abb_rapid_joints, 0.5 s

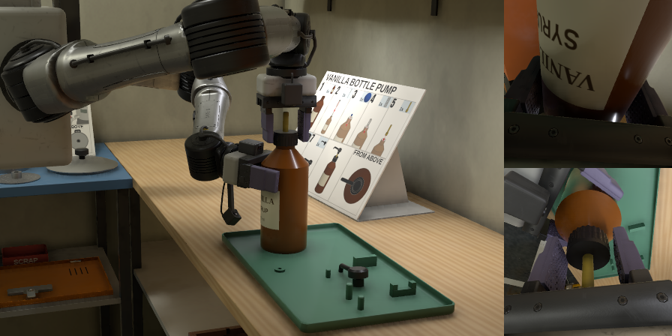R joints 115 57 -107 119 103 -87 156, 442 -268 212, 0 0 -100, 99 -12 0, 52. L joints 86 -7 -112 101 -15 -59 111, 443 -268 137, 62 -78 -9, 78 63 0, 84. Torso joints 210. Base. Camera -35 -1460 443, 32 92 -22, 94 -33 1
T_ROB_R: MoveAbsJ [114.6,57.3,-107.1,119.1,103.2,-87.0,156.3], vmax, fine, tool0;
T_ROB_R: g_MoveTo 52.0;
T_ROB_L: MoveAbsJ [85.9,-6.6,-112.2,100.6,-15.3,-58.6,111.1], vmax, fine, tool0;
T_ROB_L: g_MoveTo 83.5;
Set_torso [210.0];
Set_base [0.0,0.0,0.0];

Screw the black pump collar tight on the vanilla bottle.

T_ROB_R: MoveAbsJ [112.2,57.7,-103.9,119.1,102.6,-88.6,102.0], vmax, fine, tool0;
T_ROB_L: MoveAbsJ [86.0,-6.6,-112.1,100.7,-15.2,-58.7,111.0], vmax, fine, tool0;
T_ROB_L: g_MoveTo 75.0;
Set_base [-0.1,0.0,0.0];
